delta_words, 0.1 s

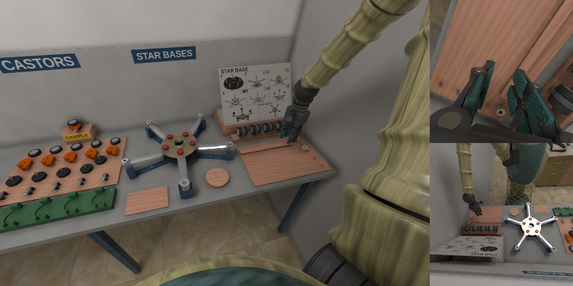R 342 510 621, 0 100 0, -47 0 88, 32. Base. Head -24 42. Camera 624, 0 66 75, 100 0 0

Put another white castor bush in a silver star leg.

R right 53 down 4 away 11 cw 6 B500500500 E501500
